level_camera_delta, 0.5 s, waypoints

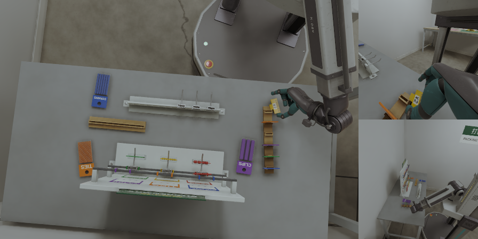R 359 1280 187, -55 82 -14, -24 0 97, 41, tips 15 7 122, 15 88 122, 7 36 87, -9 31 78, -18 32 70. Base. Camera 2066, 0 99 10, 100 0 0

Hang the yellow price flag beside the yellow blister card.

R499519498500500501501t500500500m500500500r500500499l500500501 B500500500
